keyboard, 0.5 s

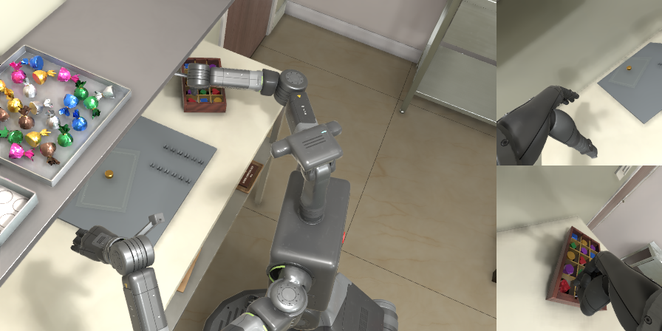R 6 1428 1458, 0 100 5, 10 -5 99, 0, tips 21 44 80, 17 48 124, 6 44 75, -10 40 66, -22 39 60. L -177 1228 692, -1 98 18, 83 11 -55, 96, tips 15 12 123, 21 -106 124, 4 -106 125, -13 -107 122, -28 -104 102. Base. Camera 1495, 11 77 62, 99 -13 0

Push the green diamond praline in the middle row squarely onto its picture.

R> a8 f16 s5 i21 l2
